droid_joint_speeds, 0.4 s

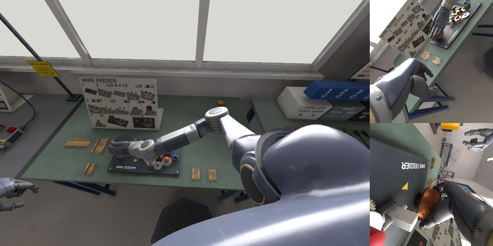R joints 15 59 -105 87 -7 -37 10, 519 115 56, 83 1 -55, -2 100 -1, 89, tips 15 -8 124, 22 96 125, 5 96 126, -12 98 122, -28 90 109. L joints 89 57 -62 84 88 -94 -64, 400 439 131, 1 -1 -100, -62 78 -1, 17, tips 15 -24 125, 16 -69 126, 7 -43 74, -10 -41 66, -22 -39 59. Torso joints 630. Base. Head -26 52. Camera 103 -30 635, 56 -27 -78, -44 -90 0

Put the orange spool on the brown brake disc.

[0.00, -0.07, 0.00, -0.06, -0.08, 0.04, 0.02, 0.23, 0.000, 0.000, 0.000, 0.000, 0.000, 0.000, 0.000, 0.000, 0.000, 0.000, 0.000, 0.000, 0.000, 0.000, 0.000, 0.00, 0.00, 0.00, 0.00, 0.00, 0.00, 0.00, 0.83, 0.000, 0.000, 0.000, 0.000, 0.000, 0.000, 0.000, 0.000, 0.000, 0.000, 0.000, 0.000, 0.000, 0.000, 0.000, 0.000, 0.000, 0.000, 0.000, 0.00, 0.00]
